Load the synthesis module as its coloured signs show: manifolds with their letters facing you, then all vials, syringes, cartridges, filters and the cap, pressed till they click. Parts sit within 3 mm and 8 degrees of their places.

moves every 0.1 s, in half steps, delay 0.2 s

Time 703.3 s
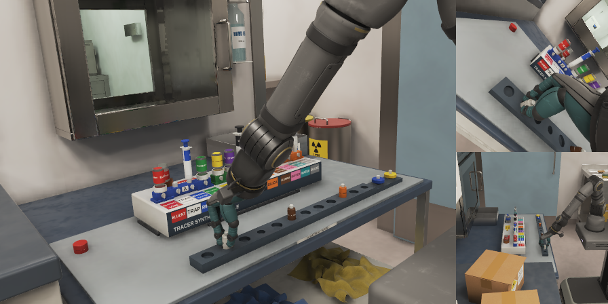C514 R493579413500600500438500579009t512526604i520545606m505549605e555474364

Rt500496501i500501501m501502500
R501498502t500496500i500502500m500503500
Rt500496500i499503500m500503500
Rt500495500i499507500m500505500
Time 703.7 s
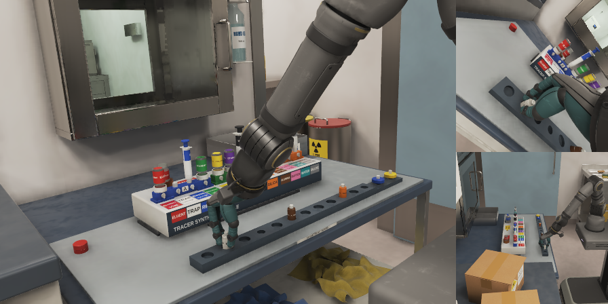C514 R493579413500600500438500579012t513523605i521547607m506550605e555474364

Rt500498500i500514500
R501500502t500501500i501512500
Rt500503500
Ri500501498
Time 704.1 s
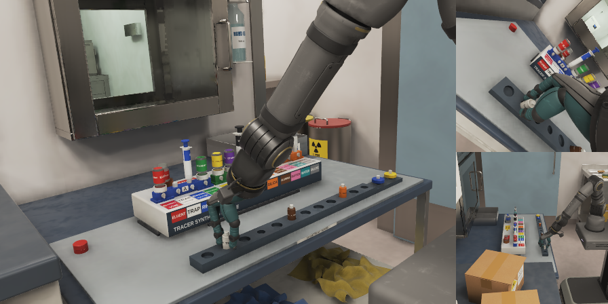C514 R493579413500600500438500579022t512519605i520552608m506555605e555474364

hold
Ri500498499
hold
R503500503
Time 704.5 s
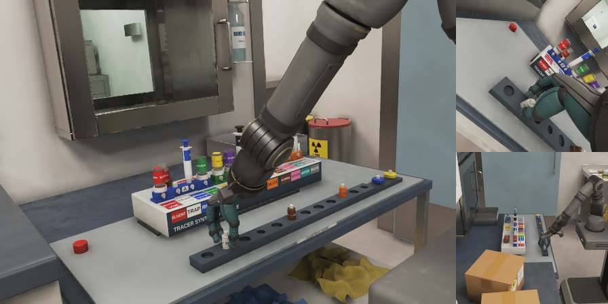C514 R493579413500600500438500579022t513522605i520556605m506556605e555474364

R504500502
Rt500504500i500497500m500497500
Rt500506500i500495500m500495500
Rt500506500i500495500m500495500
Rt500506500i500494500m500495500
Rt500501500i500494500m499499500
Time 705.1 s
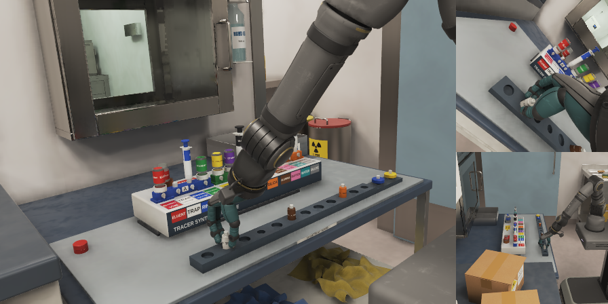C514 R494579413500600500438500579016t513525605i520553605m506553605e555474363

Rt500503499i500499499m499499499
Rt501512496i499496498m499495497
Rt502520493i498494497m500491496
Rt502519493i498492497
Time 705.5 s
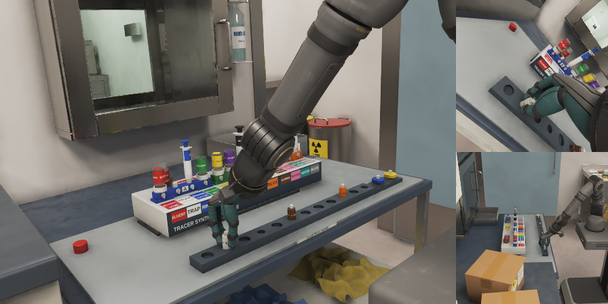C514 R494579413500600500438500579011t513526605i521549606m505551606e555474363

R501498502
Rt501517494m499491496
Rt501516494
hold
